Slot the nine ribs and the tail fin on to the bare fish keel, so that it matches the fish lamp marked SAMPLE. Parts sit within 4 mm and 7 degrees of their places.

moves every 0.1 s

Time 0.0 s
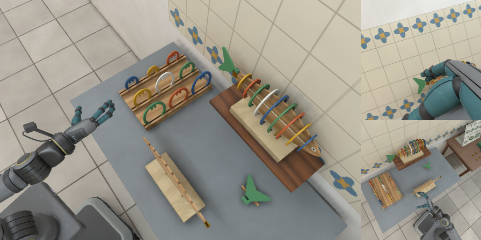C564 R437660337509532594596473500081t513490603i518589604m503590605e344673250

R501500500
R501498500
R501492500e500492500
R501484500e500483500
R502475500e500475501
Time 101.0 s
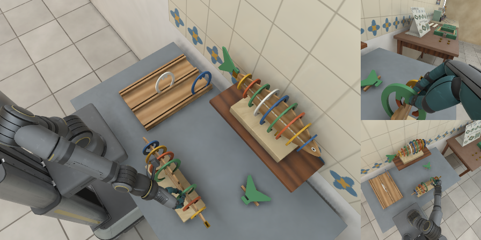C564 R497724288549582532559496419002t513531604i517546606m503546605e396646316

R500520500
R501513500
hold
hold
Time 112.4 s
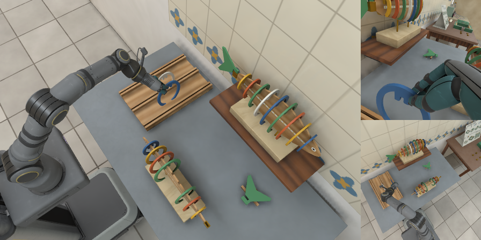C564 R481725394543584533560500420002t513530605i518545606m504545606e406660336

hold
hold
hold
Rt500509497m500498499
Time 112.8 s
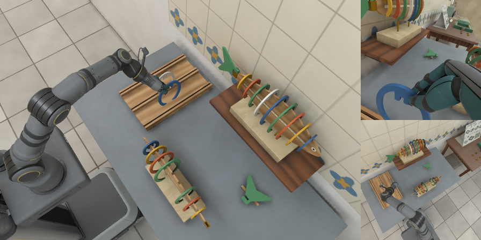C564 R481726395543584533560500420002t513530605i518545606m504545606e406660336

hold
hold
hold
R501497498
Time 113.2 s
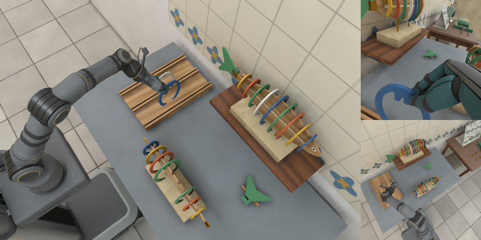C564 R481726395543584533560500420002t512531605i518545606m504546606e406660336

R503492494500499500500
R506484488500498500500e490490494
R509474480500498500500e483484491
R512462471500497500500e476479488
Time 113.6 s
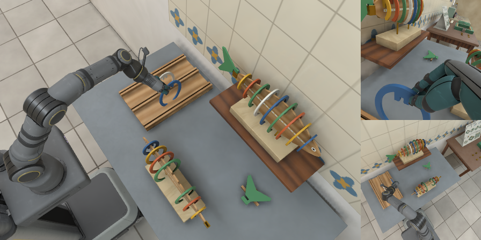C564 R483722392543584533561500421002t512531605i518545606m504546606e403658334

R514450461e471476484
R515440452e467475481
R513433444500500500500e465477479
R511430436500501500500e465480477
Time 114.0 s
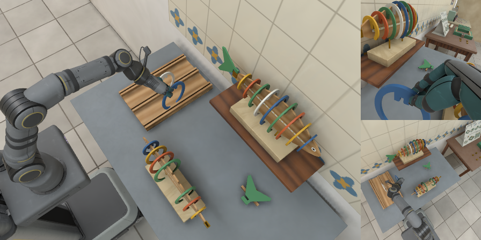C564 R487704378542584534562500422002t512531605i518545606m504546606e393650329

R507432430500502500500e466483476
R504437425500503500500e468486474
R501445421500504500500e471488473
R499456418500504500500e475491470
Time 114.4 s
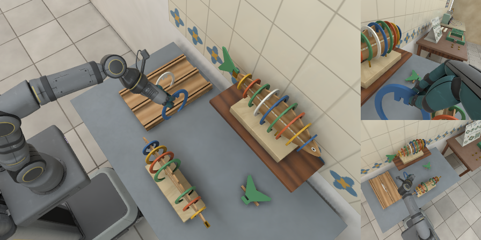C564 R489683354543584533560500420002t512531605i518545606m504546606e382645320

R497468418
R496480420500503500500e480495464
R495492423e483498460
R495505428e486501455
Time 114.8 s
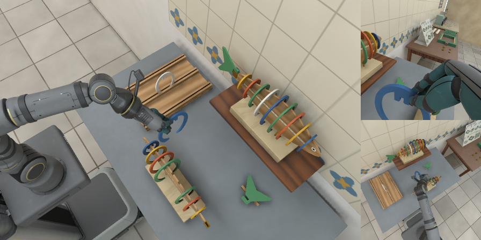C564 R487674329545584532558500419002t512531605i518545606m504546606e375643309

R496516432e489505452
R496523442499500501500e492507454
R496526453499499501500e493508460
R497525465e494508469
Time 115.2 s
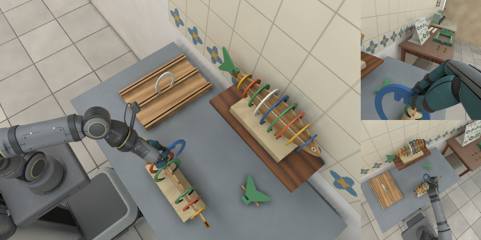C564 R486680308544584532558500419002t512531605i518545606m504546606e372644294

R498520476500499500500t502508498e495506480
R499513487
hold
hold
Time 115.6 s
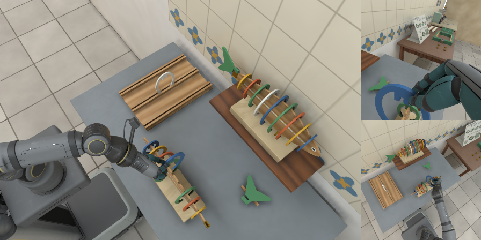C564 R485685302544584532559500419002t513531605i518545606m504546606e371646289

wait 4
R501500501
hold
hold
R501505502500502496500
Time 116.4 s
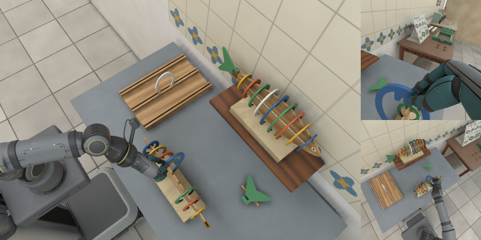C564 R485685302544584532559500419002t513531605i518545606m504546606e371646289

R501513502500504494500
R501528502500504494500
R501543501
R500556501
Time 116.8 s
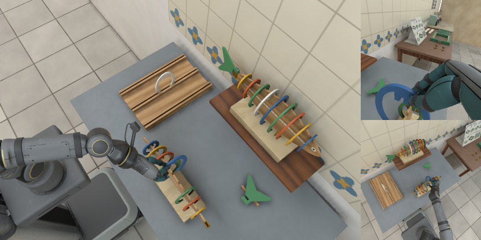C564 R485695303550581530556496417002t513531605i518545606m504546606e370645292

R500563500
R500562500
R500557500
R500547500
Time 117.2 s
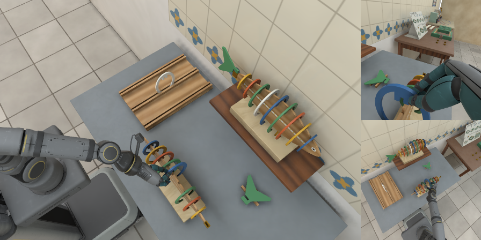C564 R486714303551581530555496417002t513531605i518545606m504546606e375643305

R499536500
R500527500
R500521500
R500514500
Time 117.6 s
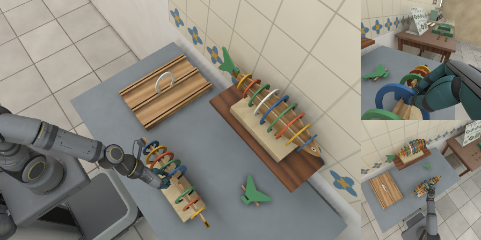C564 R485723303550581530556496417002t513531605i518545606m504546606e381644316

hold
hold
hold
hold
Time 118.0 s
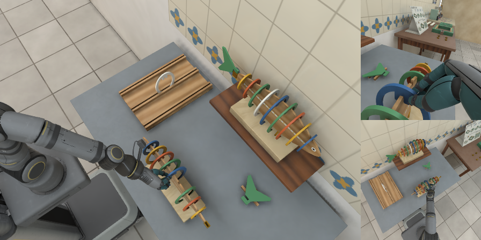C564 R485725302550581530555496417002t513531605i518545606m504546606e382644318

hold
R501503500500499500500
R501507499500498500500
R501507500
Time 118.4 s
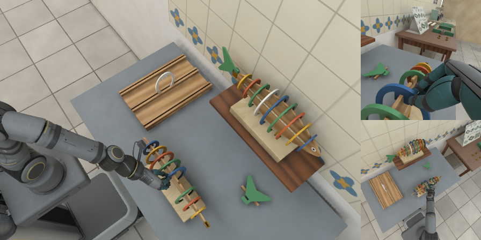C564 R485726302550581530556496418002t513531605i518545606m504546606e383644318

R501505500t500506498i500496498m500498499
Rt500502500i500499500m500499500
Rt500499500i500501500m500501500
R500500500t500499500i500501500m500502500
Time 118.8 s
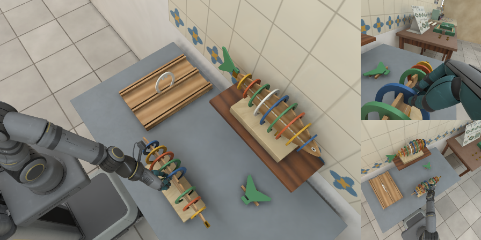C564 R485727302550581531557496418004t513529605i518546606m504546606e383644318

Rt500498500i500501500m500502500
Rt500498500i500504500m500503500
Rt500495500i500510500m500506500
Rt500496499i500514499m500505499
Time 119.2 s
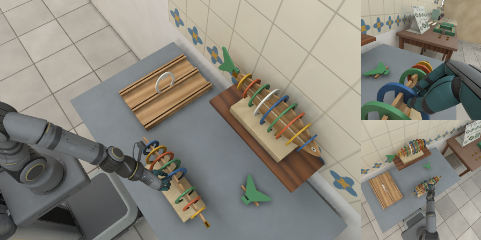C564 R485727302550581531557496418012t513526605i518549607m504551606e383644318

Rt500498499i500510499m500503499
Rt500501500i500501499
Rt500502500
hold
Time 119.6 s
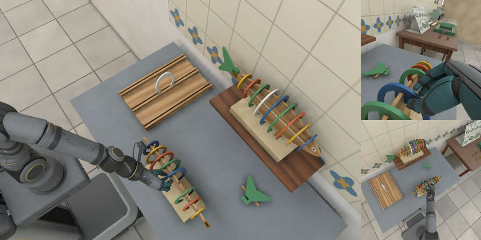C564 R485727302550581531557496418015t513526605i518553605m504553605e383644318

Ri500498500
hold
hold
hold
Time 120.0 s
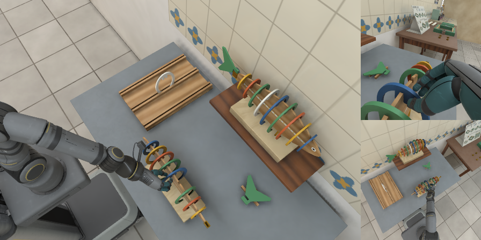C564 R485727302550581531557496418014t513526605i518552606m504553605e383644318

R500490499e494499503
R499480500500500499500t500498500i500503500m500502500e487497495
R501472506501499497500t500496500i500505500m500504500
R503471514502498495500i500504500
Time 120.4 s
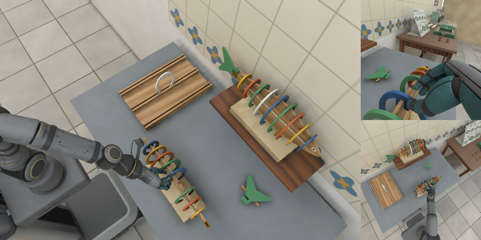C564 R485720303552580532557495418019t512524605i518555606m504555605e380643316

R507474529505495492500
R512478544507493489500
R514482557508491488500
R513487565509489489500
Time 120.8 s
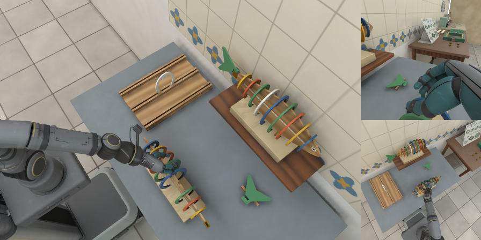C564 R489713317557571541563494422022t512522605i518556606m504557605e377643309

R509492568509488493500
R506497569509488496500
R503501568509488500500
R501505568508489502500
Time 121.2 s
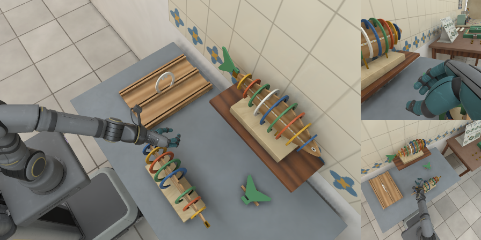C564 R491711340554564555573498431022t512522605i518556606m504557605e379644319

R498507568507490504500
R496510568505490506500
R493513567503492508500
R491516567502494510500
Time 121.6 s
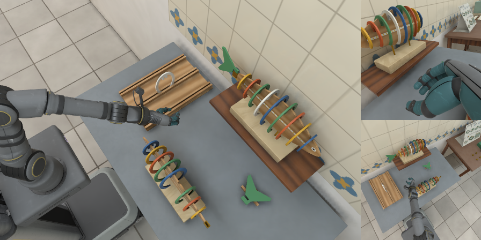C564 R489715362543564563579507439022t512522605i518556606m504557605e381646329

R488518567500496511500
R486520566499498511500e481538569
R484522564496500510500
R483525562495503510500
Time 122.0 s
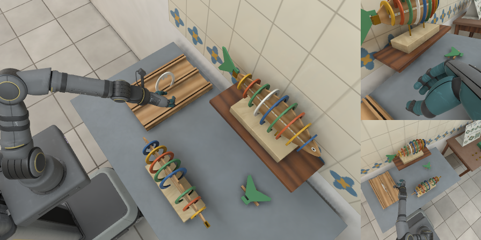C564 R484722384533570563579516440022t512522605i518556606m504557605e376658352

R481528561493506508500
R479530560491508507500
R478532559490511504500
R477533556489513500500
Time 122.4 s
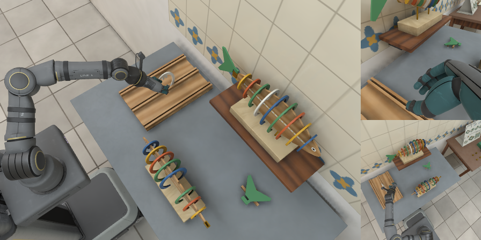C564 R478732404533578553572515432022t512522605i518556606m504557605e369679369

R477533552489514496500
R478531546490513494500
R482526536493511493500
R487519525495508493500
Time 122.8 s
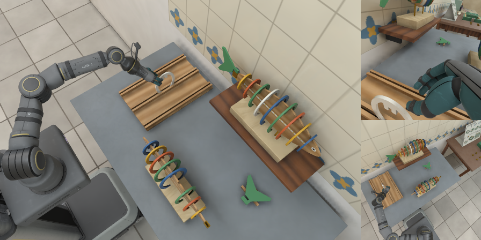C564 R471742418545581539562503422022t512522605i518556606m504557605e367699375

R492511514
hold
hold
hold
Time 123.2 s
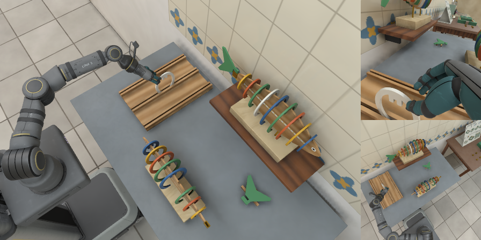C564 R470744421548580536560500420022t512522605i518556606m504557605e368704376

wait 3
R501499498
hold
R501499498
hold
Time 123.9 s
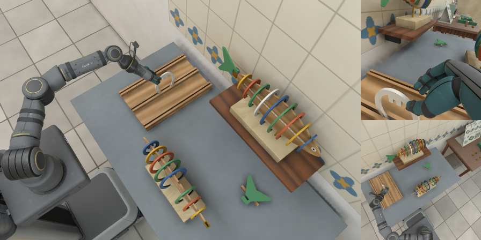C564 R470744421548580536560500420022t512522605i518556606m504557605e368704376

hold
R504505502t500503500i500499500
R507511504t501507499i500496499m500499500
R509514506t500503500i500497500m500498500
R509513506t500503500i500498500m500499500
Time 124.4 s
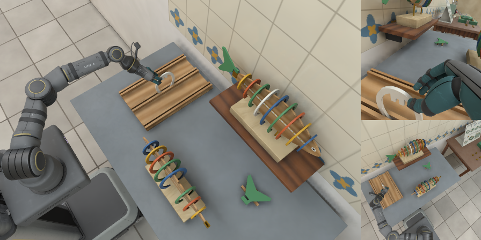C564 R471746422548580536560500420016t513527604i518554605m504556605e370705376

R507510504t500505498i500497499m500498499
R505507502t500499500i500499500m500498500
hold
hold
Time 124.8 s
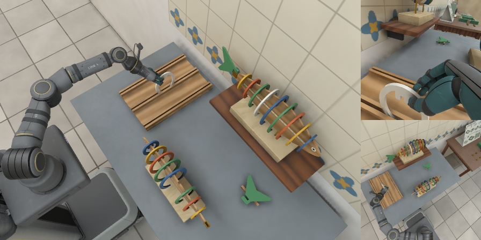C564 R473749423548580536560500420013t513527604i518552605m504554605e373707376

hold
Rt500502500i500497500m500498500
Rt500505500i500495500m500495500
Ri500495500
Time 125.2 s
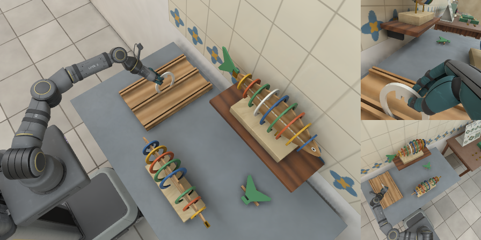C564 R473749423548580536560500420009t513529604i518549606m504550605e373707376

Rt500505500i500494500m500495500
Rt500505500i500494500m500495500
Rt500501500i500496500m500495500
Rt500502499i500497499m500499500
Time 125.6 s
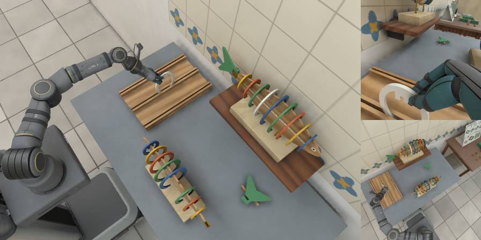C564 R473749423548580536560500420003t513530605i518546606m504546606e373707376

Rt500507498i499495498m500500499
Rt501509497m500500499
Rt501509497i500495498m500498499
hold
Ri500494498
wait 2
R501490499
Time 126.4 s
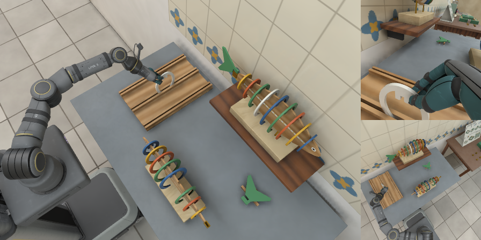C564 R473749423548580536560500420002t513531604i518545606m504546605e373707376

R501480499
R501469499
R501462496
R502456485e490479498
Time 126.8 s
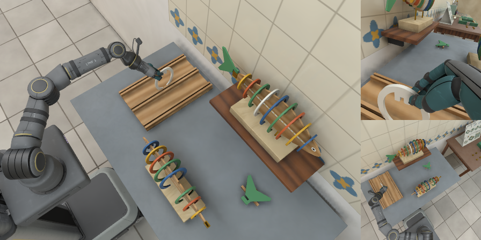C564 R473739423548580536560500420002t513531604i518545606m504547605e373703375

R504452471
R506452457
R508454447
R509458441
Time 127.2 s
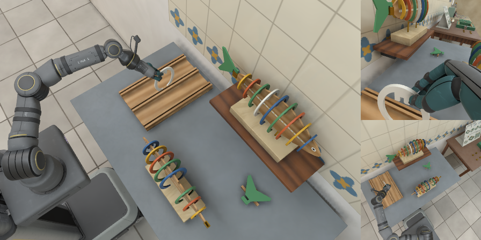C564 R475724409548580536560500420002t513531604i518545606m504547605e367693374

R509461438
R509463436
R510465435
R510467434
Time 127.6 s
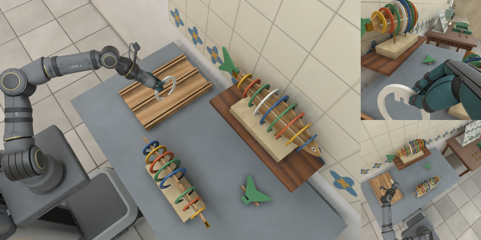C564 R478711389548580537560500420002t513531604i518545606m504547605e363681370

R510469433e498470484
R510470433e500470482
R510470433
R510471432
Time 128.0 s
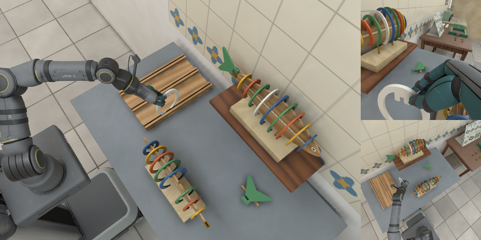C564 R481701367548580537560500420002t513531604i518545606m504547605e363671364

R511473432
R511474431
R511475431
R510476431
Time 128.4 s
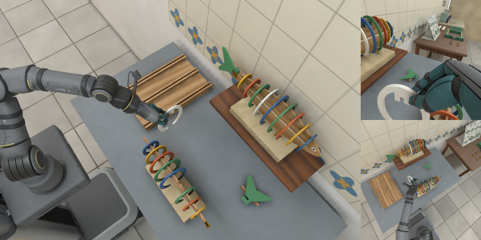C564 R484693345548580536560500420002t513531604i518545606m504547605e366660355

R510478430
R510480430
R511482429
R511485429
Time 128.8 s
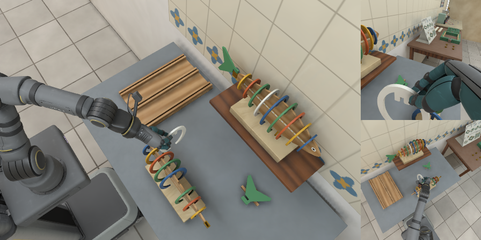C564 R487686322548580536560500420002t513531604i518545606m504547605e370652344

R511489428
R510496432
R509503439
R507511455
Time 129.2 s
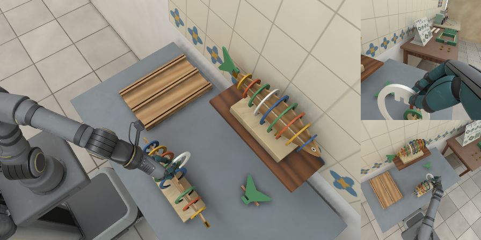C564 R490685300548580536560500420002t513531604i518545606m504547605e376646330

R504516472
R502513487
R501508495
hold
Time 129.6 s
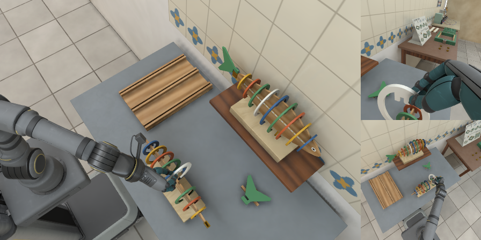C564 R491689295548580536560500420002t513531604i518545606m504547605e378645324

hold
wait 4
R501500501
Rt501507498m500497498
hold
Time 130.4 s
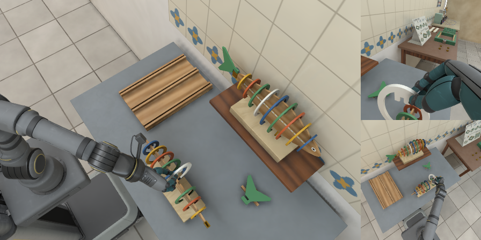C564 R491689295548580536560500420002t513531604i518545606m503546605e378645324

hold
R499506500500503498500
R498513499499506496500
R498527500499506496500
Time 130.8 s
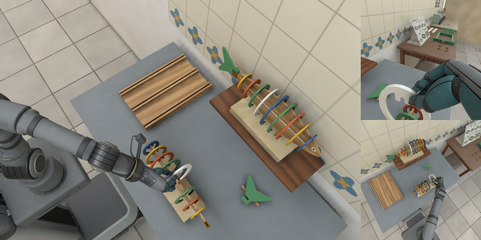C564 R491691295551579534558499418002t513531605i518545606m503546605e378645326

R499541500
R500554499
R500560499
R500558500
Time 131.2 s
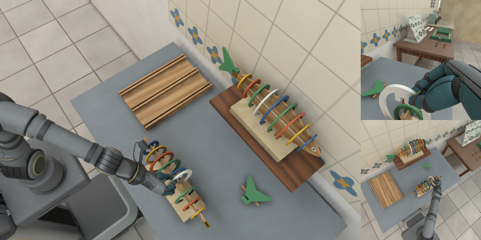C564 R491706295553578532555497416002t513531605i518545606m503546605e380645324

R500552500
R500541501
R500531501
R500524501
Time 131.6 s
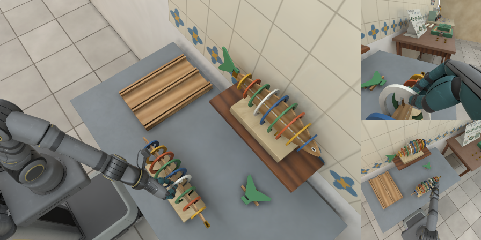C564 R491721295554578532555497416002t513531605i518545606m503546605e386645318

R501519501
R501513500
hold
R500502500
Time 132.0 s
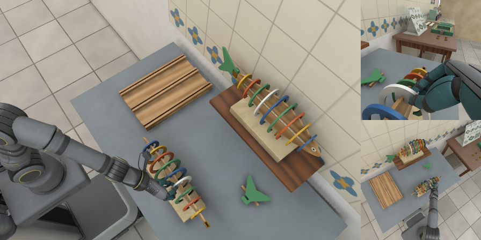C564 R491726295554578532555497416002t513531605i518545606m503546605e389646316

hold
hold
R500504500501499500500
R500508500
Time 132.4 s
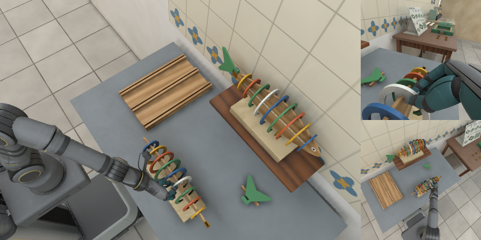C564 R491727295553578532555497416002t513531605i518545606m503546605e389646316

hold
R501504500t500505499i499495499m500499500
Rt500502500i500498500
Rt500499500i500501500m500501500
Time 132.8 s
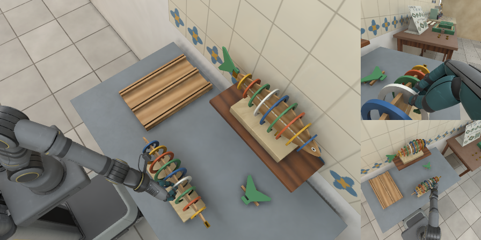C564 R491729295553578533555497417003t513530605i518545606m503547605e390646315

hold
Rt500498499i500503499m500502499
Rt500498500i500506501m500503500
Rt500496500i500507499m500504500
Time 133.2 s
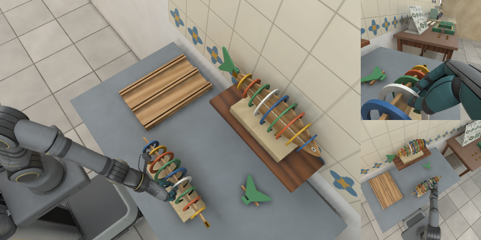C564 R491729295553578533555498417007t513528605i518547606m503548605e390646314

Rt500497500i500506499
Rt500499500i500503499
hold
Rm500501501
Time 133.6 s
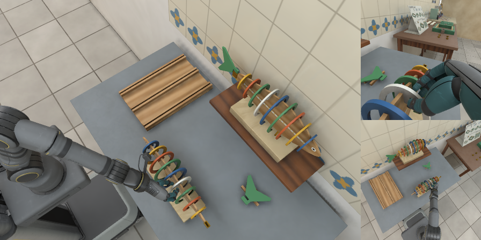C564 R491729295553578533555498417013t513526605i518553606m503551605e390646315

hold
Ri500499500m500501500
hold
hold
